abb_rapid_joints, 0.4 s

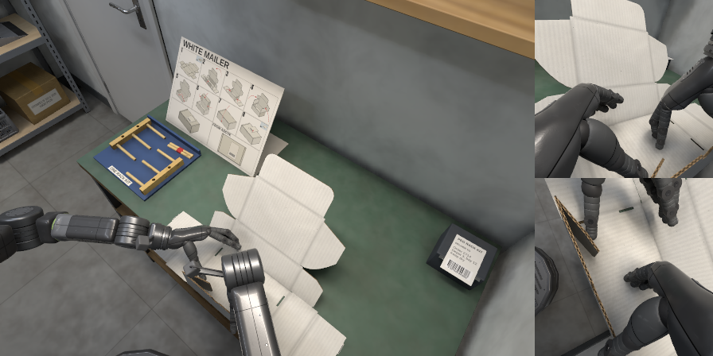R joints 82 40 -79 95 82 -88 20, 458 -175 47, -44 -26 -86, 70 49 -51, 96, tips 15 -12 123, 21 105 125, 4 105 126, -12 107 122, -28 104 102. L joints 50 29 -62 102 38 -31 72, 510 -66 62, 1 -81 -59, -96 15 -23, 96, tips 14 9 124, 21 -106 124, 4 -106 126, -12 -107 122, -28 -103 103. Torso joints 267. Base. Camera 332 -366 862, 46 38 -81, 64 -77 0
T_ROB_R: MoveAbsJ [82.2,40.3,-79.1,95.3,81.6,-87.9,20.0], vmax, fine, tool0;
T_ROB_R: g_MoveTo 96.0;
T_ROB_R: Set_thumb [15.5,-12.2,123.0];
T_ROB_R: Set_index [21.3,104.6,124.6];
T_ROB_R: Set_middle [4.2,104.8,126.1];
T_ROB_R: Set_ring [-12.4,107.0,121.7];
T_ROB_R: Set_little [-28.1,104.4,102.2];
T_ROB_L: MoveAbsJ [50.3,29.3,-61.7,102.2,38.2,-30.8,72.0], vmax, fine, tool0;
T_ROB_L: g_MoveTo 96.0;
T_ROB_L: Set_thumb [13.8,9.3,123.8];
T_ROB_L: Set_index [21.0,-105.7,124.2];
T_ROB_L: Set_middle [3.8,-106.0,125.6];
T_ROB_L: Set_ring [-12.4,-106.6,121.9];
T_ROB_L: Set_little [-27.7,-102.5,103.2];
Set_torso [267.1];
Set_base [0.0,0.0,0.0];

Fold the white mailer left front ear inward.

T_ROB_R: MoveAbsJ [81.6,39.5,-79.8,93.5,82.4,-88.7,19.2], vmax, fine, tool0;
T_ROB_R: Set_thumb [14.9,-9.1,124.0];
T_ROB_R: Set_index [21.3,106.1,124.0];
T_ROB_R: Set_middle [4.7,122.8,122.1];
T_ROB_R: Set_ring [-12.5,107.7,121.3];
T_ROB_L: MoveAbsJ [55.0,40.5,-66.4,102.2,51.2,-22.8,66.6], vmax, fine, tool0;
T_ROB_L: Set_thumb [17.1,11.2,123.1];
T_ROB_L: Set_index [20.9,-105.2,124.3];
T_ROB_L: Set_middle [3.9,-106.2,125.6];
T_ROB_L: Set_ring [-12.4,-106.7,121.9];
T_ROB_L: Set_little [-28.1,-104.5,101.9];
Set_base [-0.1,-0.1,0.0];
